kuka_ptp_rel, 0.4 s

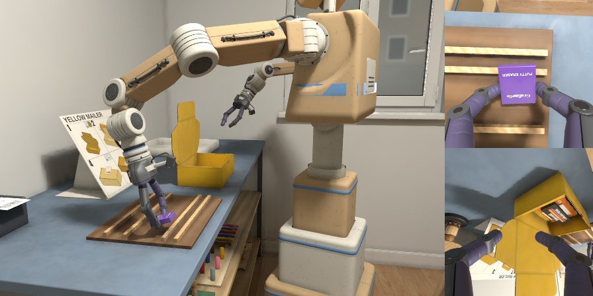R joints 83 47 -91 103 -43 -1 -10, 470 -140 190, 31 59 -75, -89 46 0, 44, tips 0 -30 146, 0 30 147. L joints 83 61 -123 55 -73 23 17, 259 580 47, -30 -10 -95, -37 93 2, 39, tips 0 27 146, 0 -29 146. Torso joints 558. Base. Camera -266 1194 362, 49 -85 -18, -87 -50 -1

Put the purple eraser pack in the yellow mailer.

R: PTP_REL {A1 -0.03, A2 -0.05, A3 -0.02, A4 -0.15, A5 0.03, A6 0.07, A7 -0.07}
R: GRIP(44.0)
L: PTP_REL {A1 13.09, A2 6.08, A3 1.39, A4 25.98, A5 -5.91, A6 -10.83, A7 -1.78}
L: GRIP(24.8)
L: SET_thumb({thumb_x 0.0, thumb_y -4.4, thumb_z -1.7})
L: SET_index({index_x 0.0, index_y 6.5, index_z -2.7})
